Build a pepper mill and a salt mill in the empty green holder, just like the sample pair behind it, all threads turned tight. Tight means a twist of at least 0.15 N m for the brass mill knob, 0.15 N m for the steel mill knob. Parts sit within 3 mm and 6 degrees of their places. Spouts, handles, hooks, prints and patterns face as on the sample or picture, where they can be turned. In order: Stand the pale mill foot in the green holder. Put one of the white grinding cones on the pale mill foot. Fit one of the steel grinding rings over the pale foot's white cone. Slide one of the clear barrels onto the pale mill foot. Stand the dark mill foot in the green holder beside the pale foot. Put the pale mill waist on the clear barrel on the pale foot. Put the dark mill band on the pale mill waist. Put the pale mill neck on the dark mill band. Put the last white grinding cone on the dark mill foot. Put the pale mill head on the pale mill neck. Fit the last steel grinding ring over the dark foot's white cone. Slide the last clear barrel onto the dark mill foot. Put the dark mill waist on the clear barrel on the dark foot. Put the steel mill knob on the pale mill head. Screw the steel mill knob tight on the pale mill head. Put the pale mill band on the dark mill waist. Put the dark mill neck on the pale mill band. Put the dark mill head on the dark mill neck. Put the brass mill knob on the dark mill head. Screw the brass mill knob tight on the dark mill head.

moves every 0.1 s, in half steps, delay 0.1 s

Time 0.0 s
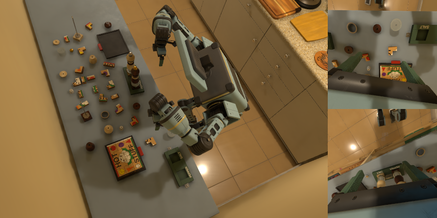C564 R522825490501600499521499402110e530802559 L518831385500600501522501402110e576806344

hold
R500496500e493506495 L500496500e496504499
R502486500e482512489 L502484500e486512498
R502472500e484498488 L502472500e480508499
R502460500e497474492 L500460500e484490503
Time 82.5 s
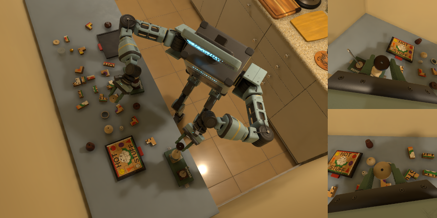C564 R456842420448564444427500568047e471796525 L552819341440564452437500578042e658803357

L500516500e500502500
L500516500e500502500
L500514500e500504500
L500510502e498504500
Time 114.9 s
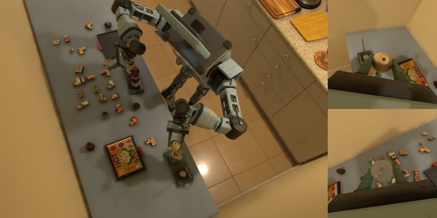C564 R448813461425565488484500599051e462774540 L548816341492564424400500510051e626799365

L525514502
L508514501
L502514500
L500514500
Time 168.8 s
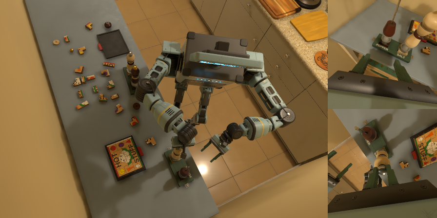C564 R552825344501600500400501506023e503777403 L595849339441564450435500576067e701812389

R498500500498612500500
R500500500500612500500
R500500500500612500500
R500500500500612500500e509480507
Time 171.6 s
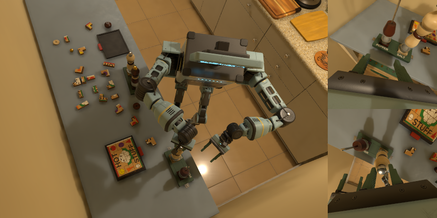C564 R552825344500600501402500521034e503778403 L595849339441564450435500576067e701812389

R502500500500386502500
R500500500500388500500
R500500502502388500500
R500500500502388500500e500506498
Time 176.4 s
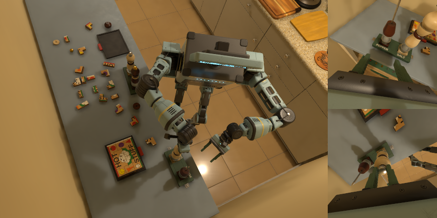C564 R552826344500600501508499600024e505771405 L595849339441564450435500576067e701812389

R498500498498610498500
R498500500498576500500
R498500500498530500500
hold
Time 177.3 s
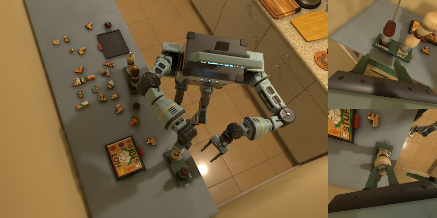C564 R552826344501600501560499580034e506769405 L595849339441564450435500576067e701812389

hold
R500498500498482500500
R500500500500438502500
R500502502502402502500
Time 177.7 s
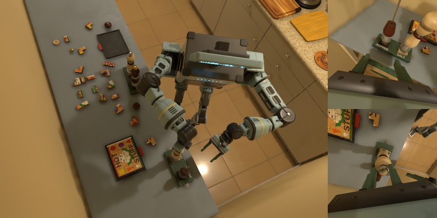C564 R552825344500600500550500587034e505770405 L595849339441564450435500576067e701812389

R500502500502390500500
R500500500500388500500e495512495
R500500500500388502500
R500500500500386502500
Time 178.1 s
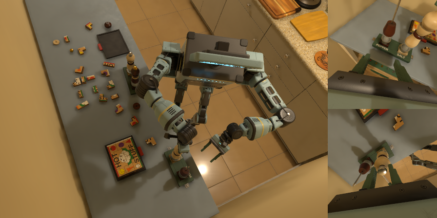C564 R552826344500600500470500595034e504774404 L595849339441564450435500576067e701812389

R500500500502388500500
R500500500502388500500
R502500500500388500500
R502500500500388502500e499510496
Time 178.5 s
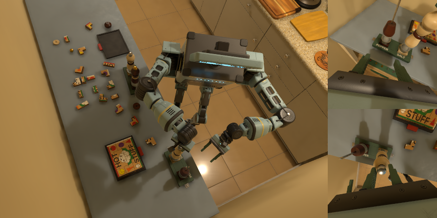C564 R552825344500600500408500540034e503778403 L595849339441564450435500576067e701812389

R500500500500388502500
R500500500502388500500
R500502500502386500500
R500502500500388502500
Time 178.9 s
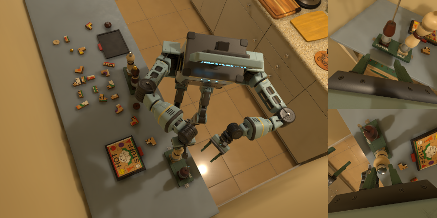C564 R552825344500600501409501457034e502781402 L595849339441564450435500576067e701812389

R500500502500390502500e500504498
R500500500502388500500
R500500500502388500500
R500500500502388500500
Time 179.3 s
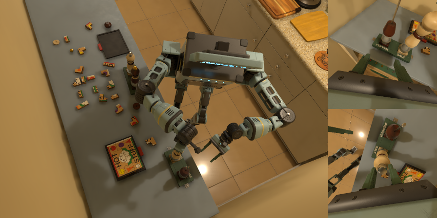C564 R552826344500600500471501404034e502783401 L595849339441564450435500576067e701812389

R500500500500388500500
R500500500500388502500
R500500500500388502500e502504498
R502500500502388500500
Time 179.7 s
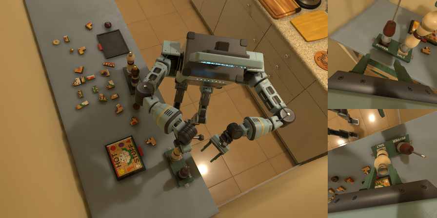C564 R552825344500600500553500415034e502785400 L595849339441564450435500576067e701812389

R500500500502388500500
R500500500500388502500
R500500500500388502500
R500500500502386500500
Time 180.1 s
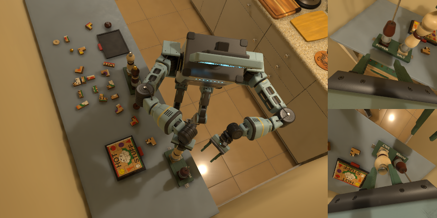C564 R552825344500600500599500484034e502787400 L595849339441564450435500576067e701812389

R500502500502386500500e502502498
R500502500500406502478
R500498500500448502500
hold
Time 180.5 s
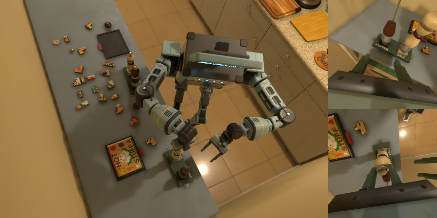C564 R552826344500600500584500554025e502788399 L595849339441564450435500576067e701812389

R500500500
R500500500500518500500
R500500500500562498500
R500500500498598498500
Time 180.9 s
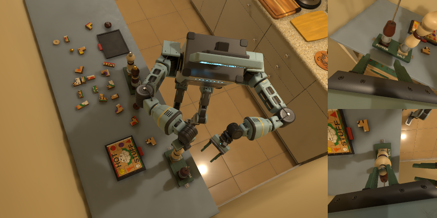C564 R552826344500600501588500547024e502788399 L595849339441564450435500576067e701812389

R500500500498610500500
R500500500500612500500
R500500500500612498500e499488504
R498500500498612500500
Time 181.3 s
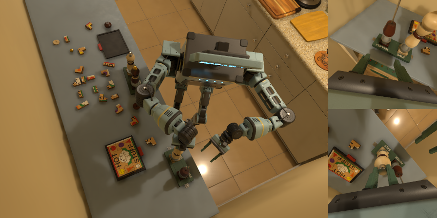C564 R552826344500600501594500467024e502786400 L595849339441564450435500576067e701812389

R498500500498614500500
R500500500498614500500
R500500500498612498500
R500500498498612498500e499484506
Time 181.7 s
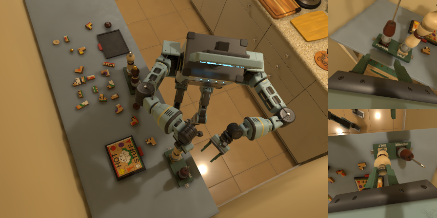C564 R552826344500600501537501407024e502785400 L595849339441564450435500576067e701812389

R498500498498612500500
R498500500498612500500
R500500500498612500500
R500500498498614500500
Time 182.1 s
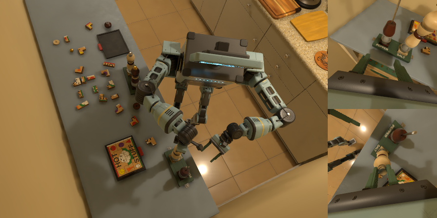C564 R552826344500600501456501410024e502782401 L595849339441564450435500576067e701812389

R500500498498614500500
R498500500498614500500
R498500500498612500500e501482506
R498500500498612500500
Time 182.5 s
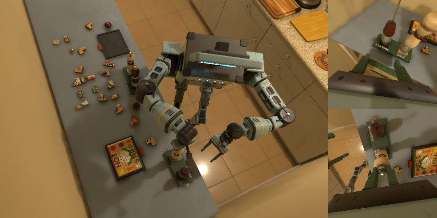C564 R552826344501600501403501475024e503779402 L595849339441564450435500576067e701812389

R500500500498612502500
R500500500498612500500
R498500500498612500500
R498500500500612500500e507482505
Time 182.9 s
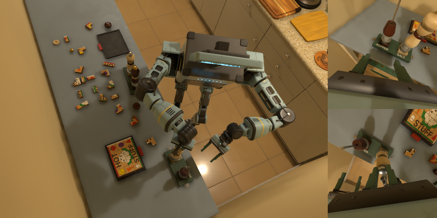C564 R552826344500600500417500555024e503777403 L595849339441564451435500576067e701812389

R500500500500614500500
R500500500498612500500
R500500500498614500500
R500500498498612498500e507480507
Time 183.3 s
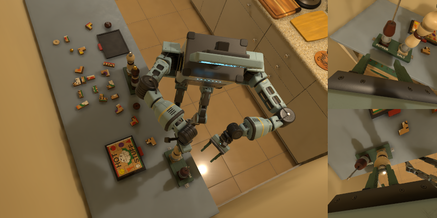C564 R552826344500600501486499599024e504773404 L595849339441564450435500576067e701812389

R500500498498612498500
R500500498498594500500
R498498500498552500500
hold
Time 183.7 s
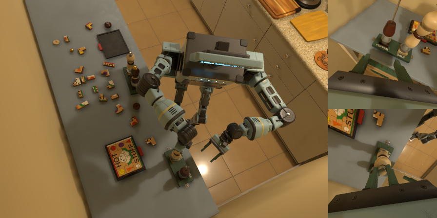C564 R552826344500600501557499582024e506770405 L595849339441564450435500576067e701812389

hold
R500500498
R500500498500500502510
hold
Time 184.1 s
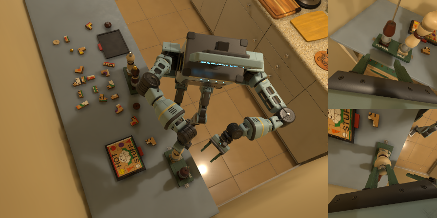C564 R552826344501600501558499581024e506770405 L595849339441564450435500576067e701812389

R500500500498500500500
hold
R500498500500482500500
R500500500500438502500
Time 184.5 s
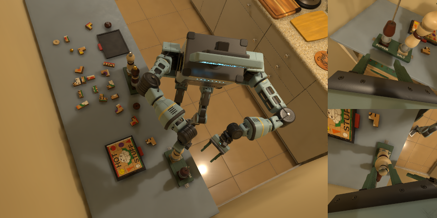C564 R552826344500600500557500582034e505770405 L595849339441564450435500576067e701812389

R500502500500404502500
R500502502502390500500
R500500500502388500500e495514495
R500500500502388502500
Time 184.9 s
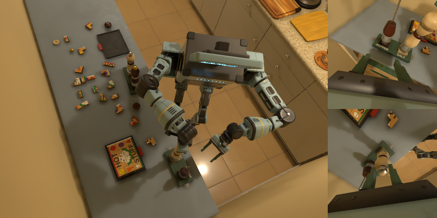C564 R552826344501600500490500599034e504773404 L595849339441564450435500576067e701812389

R502500500500388502500
R502500500500388500500
R500502500502388500500
R500500500502388502500
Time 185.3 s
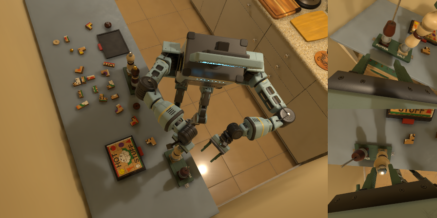C564 R552826344500600500419500558034e503777403 L595849339441564450435500576067e701812389

R500500500500388502500e499508496
R500500500500388500500
R500502502502388500500
R500502500502388500500
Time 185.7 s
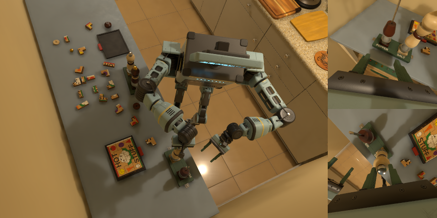C564 R552826344500600500403500478034e502780402 L595849339441564450435500576067e701812389

R500500498500388500500
R500500500500388502500
R500500502500388502500e498504500
R502500500502388500500
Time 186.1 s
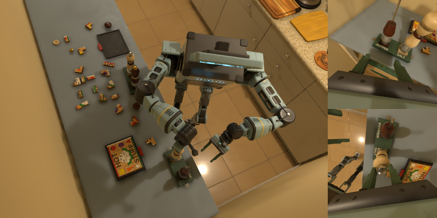C564 R552826344500600500452500412034e502782401 L595849339441564450435500576067e701812389

R500500500502388500500
R500500500502388500500
R500500500500388502500
R500500500500388500500
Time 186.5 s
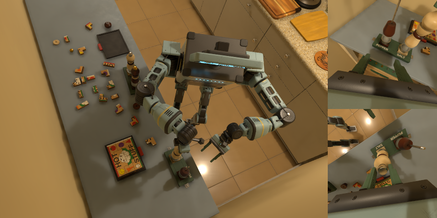C564 R552826344500600501534500406034e502785400 L595849339441564450435500576067e701812389

R500500500502388500500e502502498
R500500500502388502500
R502498500500388502500
R500502500500388500500
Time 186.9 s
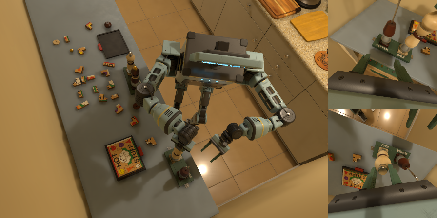C564 R552826344500600500593500464034e502786400 L595849339441564450435500576067e701812389

R500500500502388500500
R500500500502388502500
R500500500500406500478
R500502500500448500500
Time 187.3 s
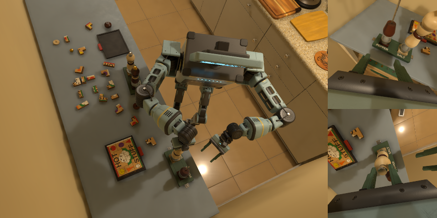C564 R552826344500600500590500544033e502789399 L595849339441564450435500576067e701812389

hold
hold
hold
R500506500
R500510500
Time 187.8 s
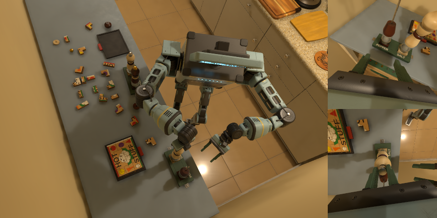C564 R552826344500600500583500556024e502789399 L595849339441564450435500576067e701812389

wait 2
R500510500500548500500
R500510500500594500500e498492502
R500510500500610500500e499490504 Le500496500
R500510500500614500500e500492502
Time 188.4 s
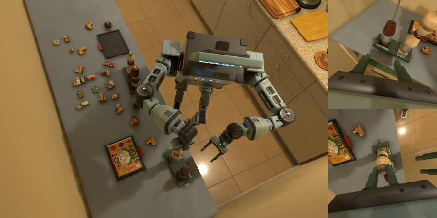C564 R552826344500600500599500516024e502787400 L595849339441564450435500576067e701811390

R498510500500616500500
R498508498500614500500
R498508498500614500500
R498508500498614500500
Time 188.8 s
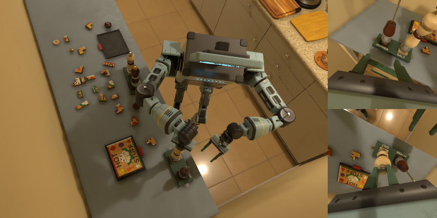C564 R552826344500600500577500436024e502786400 L595849339441564450435500576067e701811389

R498508500498614500500
R498508500500614498500e498492502
R498508500500616498500e500488502
R498508498500616500500e501488504
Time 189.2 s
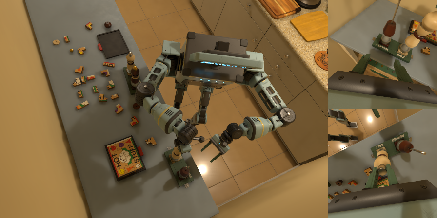C564 R552826344500600500503500400024e502784401 L595849339441564450435500576067e701811389

R498508500500614500500
R498506500498614500500
R498506500498616500500
R498506500500616500500
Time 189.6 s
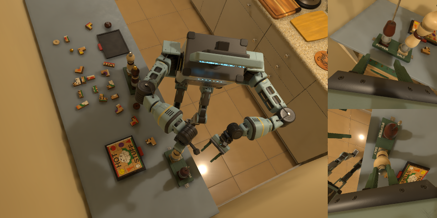C564 R552826344500600500428500431024e502782401 L595849339441564450435500576067e701811389

R498506498500616500500e503484506
R498504498498616500500
R498502498498616500500
R498502498498616500500
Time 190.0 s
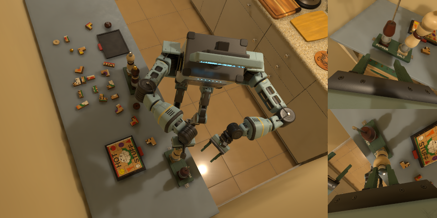C564 R552827344500600500400500509025e503779402 L595849339441564450435500576067e701811389

R496502499500614500500
R498502500500614500500
R498500500500616500500e505480507
R498500500498614500500
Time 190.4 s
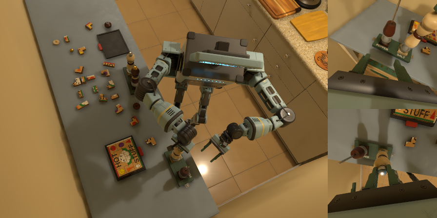C564 R552827344501600500442500581025e503776403 L595849339441564450435500576067e701811389

R498500500498614500500
R500500500500614500500
R502500500500614498500
R500500500498606498500
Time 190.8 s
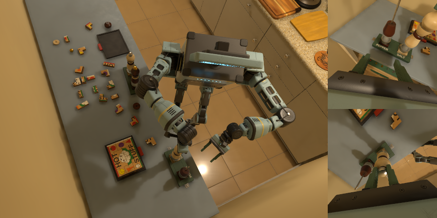C564 R552827344500600501522499598024e505772404 L595849339441564450435500576067e701811389

R500498500498566498500
R500498498500526500500
hold
hold
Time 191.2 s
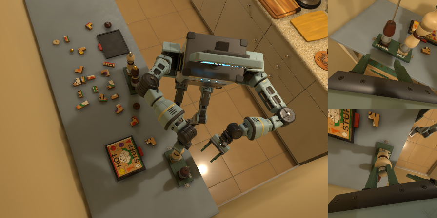C564 R552827344500600501558499581024e505771405 L595849339441564450435500576067e701811389

R500500500498500500516
hold
hold
hold
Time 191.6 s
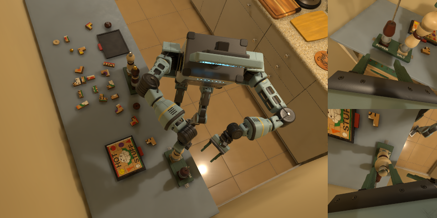C564 R552827344500600500558500581040e505771405 L595849339441564450435500576067e701811389

hold
hold
R500476500e507486505
R500454500e511476508
R500446502
